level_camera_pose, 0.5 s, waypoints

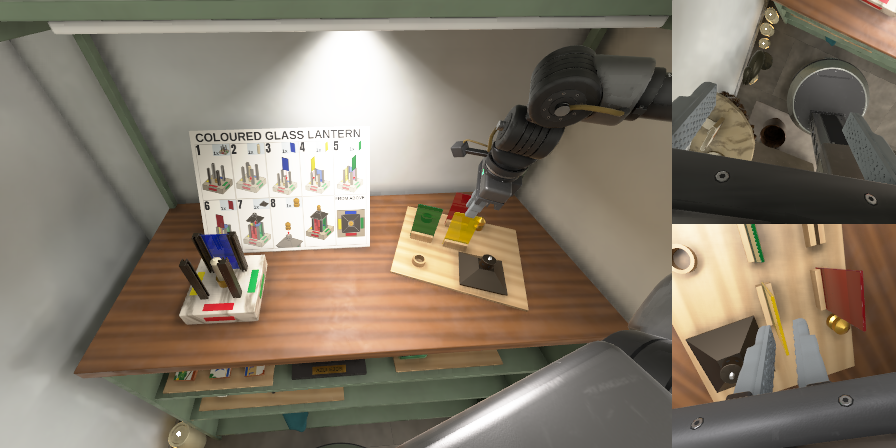R 310 397 468, -1 97 23, 34 -21 91, 17. L -343 132 49, -12 98 12, 97 9 24, 110. Base. Head -21 44. Camera 539, 0 69 72, 100 0 0
R577599367499597523534479591017 L414533262488598512597509524110 B500500500 E500500

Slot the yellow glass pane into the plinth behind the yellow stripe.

R577620367501600500535500594017 E501500
